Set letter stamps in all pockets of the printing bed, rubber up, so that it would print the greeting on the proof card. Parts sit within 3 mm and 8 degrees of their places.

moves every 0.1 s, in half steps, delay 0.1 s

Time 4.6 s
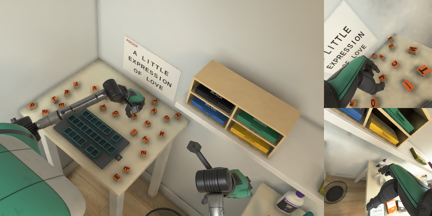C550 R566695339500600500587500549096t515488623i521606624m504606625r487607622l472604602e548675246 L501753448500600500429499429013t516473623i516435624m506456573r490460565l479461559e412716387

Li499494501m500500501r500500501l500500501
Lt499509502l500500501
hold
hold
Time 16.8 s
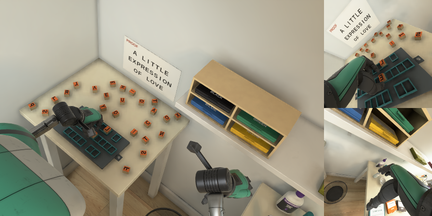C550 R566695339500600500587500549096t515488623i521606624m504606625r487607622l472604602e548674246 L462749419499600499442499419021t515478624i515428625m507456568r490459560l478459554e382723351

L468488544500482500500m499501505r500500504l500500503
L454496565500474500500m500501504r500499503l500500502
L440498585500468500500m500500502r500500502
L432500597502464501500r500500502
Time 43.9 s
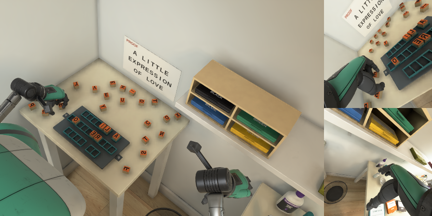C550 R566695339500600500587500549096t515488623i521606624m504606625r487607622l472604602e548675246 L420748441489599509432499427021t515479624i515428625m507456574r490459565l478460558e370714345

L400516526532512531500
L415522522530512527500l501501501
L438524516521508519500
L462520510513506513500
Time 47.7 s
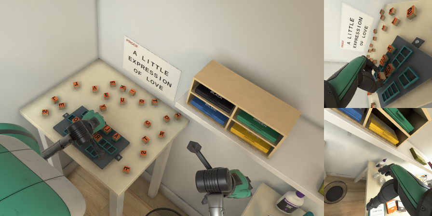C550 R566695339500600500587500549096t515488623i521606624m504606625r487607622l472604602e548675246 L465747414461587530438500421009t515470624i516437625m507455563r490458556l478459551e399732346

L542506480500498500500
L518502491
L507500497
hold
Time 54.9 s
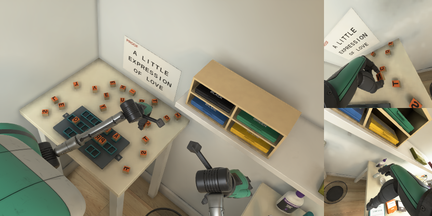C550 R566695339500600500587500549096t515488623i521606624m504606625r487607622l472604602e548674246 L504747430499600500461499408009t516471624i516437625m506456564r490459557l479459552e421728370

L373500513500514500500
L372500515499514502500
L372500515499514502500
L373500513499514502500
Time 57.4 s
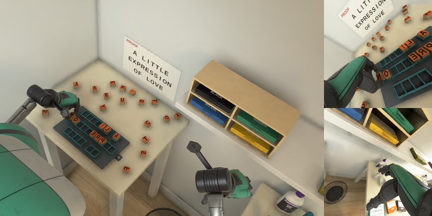C550 R566695339500600500587500549096t515488623i521606624m504606625r487607622l472604602e548674246 L438752437499600500441499419010t516471624i516437625m506455563r490457556l478458551e379721349

L500510500
L500510500
hold
hold
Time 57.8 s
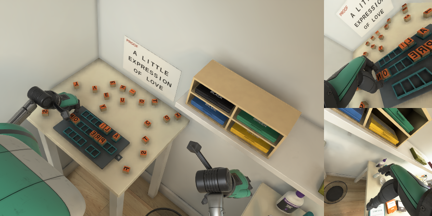C550 R566695339500600500587500549096t515488623i521606624m504606625r487607622l472604602e548674246 L438755437499600500441499419010t516471624i516437625m506455563r489457556l478458551e379721348

hold
L501502498t501493498i501506498
Lt500501500i500501500
Li500499500
Lt500501500i500498500
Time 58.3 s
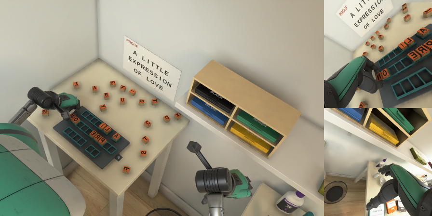C550 R566694339500600500587500549096t515488623i521606624m504606625r487607622l472604602e548674246 L438755437499600500441499419012t516472624i516436625m506455563r489457556l478458551e379721348

L500494500t500501500i500498500
L500488500t500503500i500497500
L500478500i500497500
L497472501500498500500i500497500m500501503r500501502l500501502
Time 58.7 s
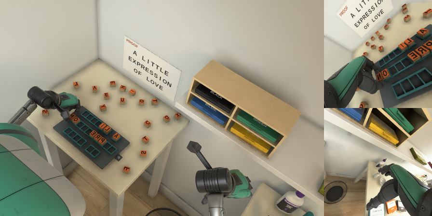C550 R566695339500600500587500549096t515488623i521606624m504606625r487607622l472604602e548674246 L439753437499600500441499419015t516474624i516433625m506455563r489457556l478458551e379721349

L484472502500490500500t500502500i500497500m500501506r500501504l501502503
L468478505500476500500i499498500r501503505l500501503
L440490510498452499500i499498500m500500506r500501506l501501505
L414500517500430500500m500500506r500500504
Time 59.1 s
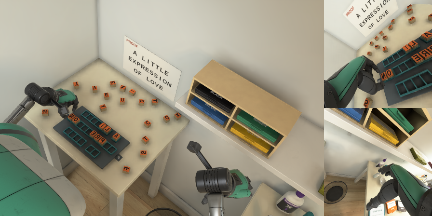C550 R566695339500600500587500549096t515488623i521606624m504606625r487607622l472604602e548674246 L434748437499600500451499413018t516476624i515430625m506456568r490460560l478460554e379722347

L399512516500418500500m500500502r500500504l501501504
L402518516500420500500m500500502r500500502l500500502e525518474
L424522512499438502500m500500502r500500502e508506488
L451522508501460503500l500500501e489494498
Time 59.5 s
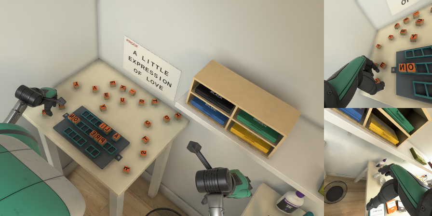C550 R566694339500600500587500549096t515488623i521606624m504606625r487607622l472604602e548674246 L415751441500600499503499400019t516477624i515429625m506456572r490460565l479461559e383725341

L478514504501482503500r500500501e487492501
Le494496501
L500500500
L500500500500500500500
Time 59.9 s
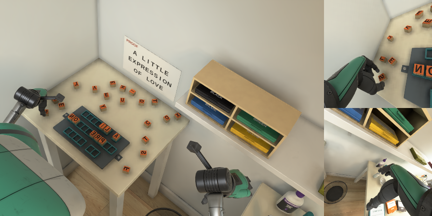C550 R566694339500600500587500549096t515488623i521606624m504606625r487607622l472604602e548674246 L410753441499600499516499401019t516477624i515429625m506456574r490460566l478461559e382724341

Lt499499500i500502500
L500506500t499497500i500504500
L500512500
L500516500t500497500i500504500
L500516500t500497500i500504500
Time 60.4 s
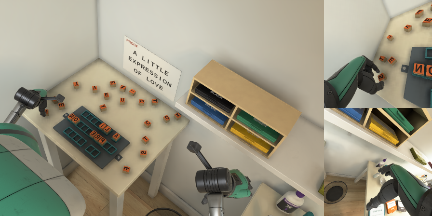C550 R566695339500600500587500549096t515488623i521606624m504606625r487607622l472604602e548674246 L410755442499600499516499401015t515474624i515432625m507456574r490460566l478461559e382724340

L500512500i500504500
L500508500t500497500i500504500
Li500504500
Lt500497500i500504500
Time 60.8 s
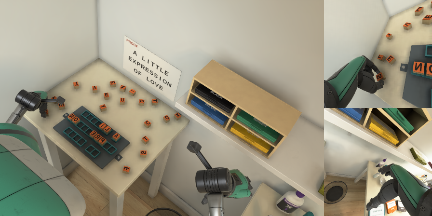C550 R566695339500600500587500549096t515488623i521606624m504606625r487607622l472604602e548674246 L410757442499600499516499401010t515471624i515437625m507456574r490460566l478461559e383724340

hold
hold
L500494500t501493498i501508497m500500498r500500498l501500498
L500486500t501488496i502513495m500500497r500500497
L500476500t501487496i502513495m500500497l501500497
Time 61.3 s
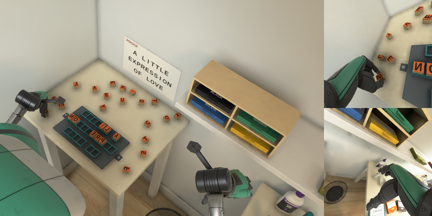C550 R566695339500600500587500549096t515488623i521606624m504606625r487607622l472604602e548674246 L410757442499600499516499401008t515470624i515439626m507456574r490460566l479461559e383724340

L500468500t501487496m500500497r500500497
L506464499500508500500i502512496m500500497r500500497l501500497
L513466495500522500500m500500497
L527470489500542500500m500500497r500500497l500500498
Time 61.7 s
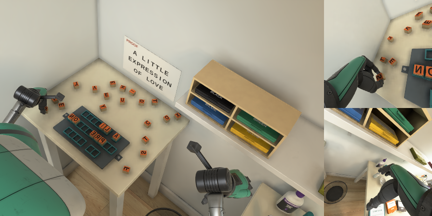C550 R566695339500600500587500549096t515488623i521606624m504606625r487607622l472604602e548674246 L411751442499600499514499401007t515470624i516440625m507456570r490460562l479461556e382724342

L537474484500562500500m500500497l500500498
L548484482498578499500
L555492479498590499500m500500497r500499497l500499498
L558500479498594499500
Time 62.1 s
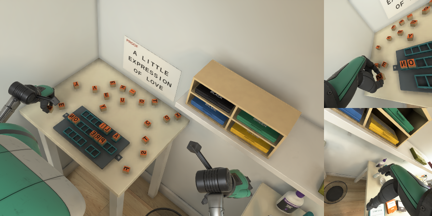C550 R566694339500600500587500549096t515488623i521606624m504606625r487607622l472604602e548674246 L419746438499600499466499406007t515470624i516440625m507456566r490460559l479461553e373716344

L559500477499596497500
L561500478499596497500m500499498r499499499l500499499
L561500478499596497500
L559500480499596497500
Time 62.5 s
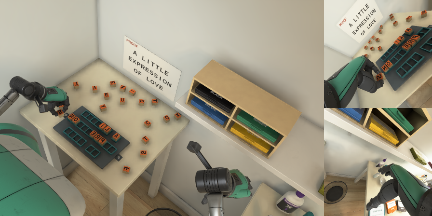C550 R566694339500600500587500549096t515488623i521606624m504606625r487607622l472604602e548674246 L430746434499600499419498441007t515470624i516440625m507456564r490459557l479460552e369711351

L558500479499596497500r500498499l500499499
L558500479500594500500
L558500479500592500500
L552504480500586500500
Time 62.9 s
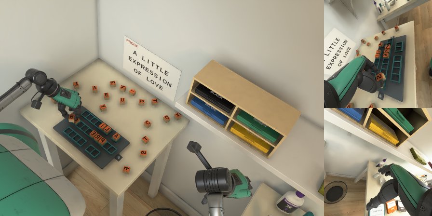C550 R566695339500600500587500549096t515488623i521606624m504606625r487607622l472604602e548674246 L444746429499600500401499513007t515470624i516440625m507455563r490457556l478458551e373705372

L546508483498574499500
L532518488498554499500
L520522492500532500500
L508516496500516500500
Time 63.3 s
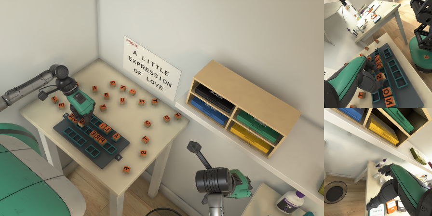C550 R566695339500600500587500549096t515488623i521606624m504606625r487607622l472604602e548674246 L452749426499600499418500557007t515470624i516440625m507455563r490457556l478458550e379701383

L503506499
hold
hold
hold
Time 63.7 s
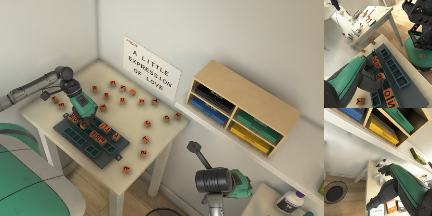C550 R566695339500600500587500549096t515488623i521606624m504606625r487607622l472604602e548674246 L453750426499600500420499561007t515470624i516440625m507455563r490457556l478458550e380701384

L501504498500496500500
L504508498501494498500
L501510498
L500508500498498499500
L500508500
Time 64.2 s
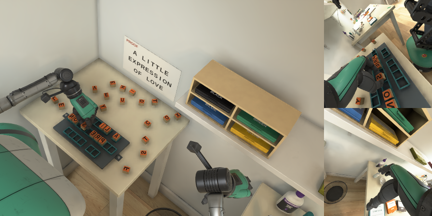C550 R566695339500600500587500549096t515488623i521606624m504606625r487607622l472604602e548674246 L453752426500600500419500558007t515470624i516440625m507455563r490457556l478458550e380702383

L500508500500500500500
L500510500
L501508498t502487496
L501504498
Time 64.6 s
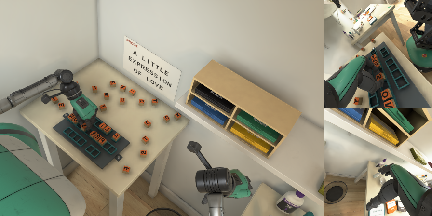C550 R566695339500600500587500549096t515488623i521606624m504606625r487607622l472604602e548674246 L453754426500600499419500558007t515470624i516440625m507455563r490457556l478458550e380702383

hold
hold
L500500500t501493498i501506498
Lt499500500i500501500
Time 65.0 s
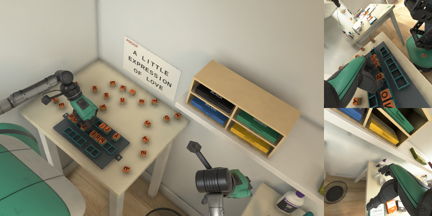C550 R566695339500600500587500549096t515488623i521606624m504606625r487607622l472604602e548674246 L453754426500600500419500558007t515470623i516440625m507455563r490457556l478458550e380703383

Lt500501500i500499500
Lt500502500i500498500
L500494500t500502500i500498500
L500488500t500502500i500497500
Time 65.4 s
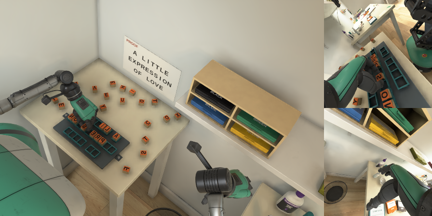C550 R566695339500600500587500549096t515488623i521606624m504606625r487607622l472604602e548674246 L453754426500600500419500558011t515472624i516437625m507455563r490457556l478458550e380702383

L500478500t500503500i500496500m500500501
L500472500i499495500m500499504r500501502l500501501
L506472509503500499500m500501506r500502506l501502505
L518478524505500496500m499500506r500502504l501503505
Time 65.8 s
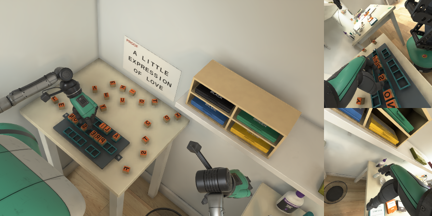C550 R566694339500600500587500549096t515488623i521606624m504606625r487607622l472604602e548674246 L454749426500600500419500558016t515475624i515432625m507455566r490458558l478459552e380701383

L536488546513498492500t500501501i500499500m500503505r500502507l501502506
L552496566519498486500m500501504
L565500585524498482500m500501504r500501505l500499503e544492539
L575502596528496480500r500500502l500500502
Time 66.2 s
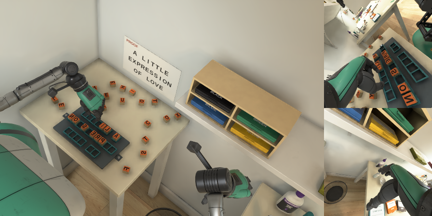C550 R566695339500600500587500549096t515488623i521606624m504606625r487607622l472604602e548674246 L464748439508599512418500557017t515476625i515431625m507457572r490460565l479461558e387700390

L580502603531496480500
L582502604532496478500m500499501
L582504604532496478500
L581510601531496480500
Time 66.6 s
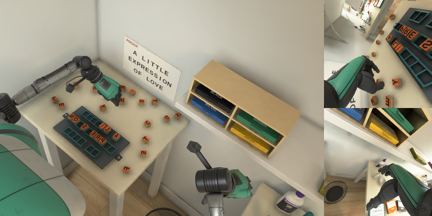C550 R566694339500600500587500549096t515488623i521606624m504606625r487607622l472604602e548674246 L481748461521592532417500555017t515476625i515431625m507456574r490460566l478461559e402701397

L574516594528498483500
L563520581525498485500
L546522557519498489500
L530522535514498493500
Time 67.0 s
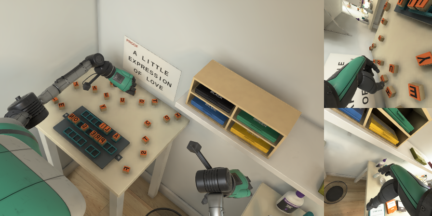C550 R566695339500600500587500549096t515488623i521606624m504606625r487607622l472604602e548674246 L494752478530584546416500554017t515476625i515431625m507456574r490460566l478461559e421701400

L514514515
hold
hold
L500500500
hold
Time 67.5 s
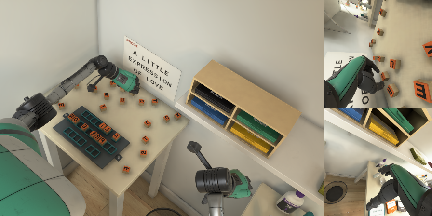C550 R566695339500600500587500549096t515488623i521606624m504606625r487607622l472604602e548675246 L496754480531582549416500554017t515476625i515431625m507456574r490460566l478461559e424702400

hold
L500506500
L500512500
L500516500
L500516500
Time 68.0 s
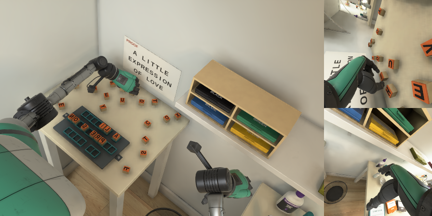C550 R566695339500600500587500549096t515488623i521606624m504606625r487607622l472604602e548675246 L496755480531581549416500554017t515476625i515431625m507456574r490460566l478461559e424702400

L500514500
L500508500
L500502500501500498500
hold
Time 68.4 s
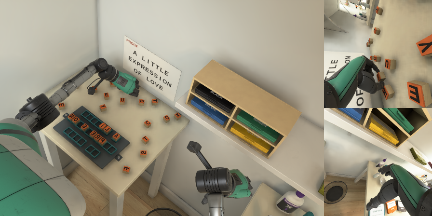C550 R566695339500600500587500549096t515488623i521606624m504606625r487607622l472604602e548675246 L496758481531581549416500554017t515476625i515431625m507456574r490460566l478461559e426702400

hold
Lt500496500i500502500
Lt500494500i500504500
Lt500494500i500504500
Lt500495500i500504500
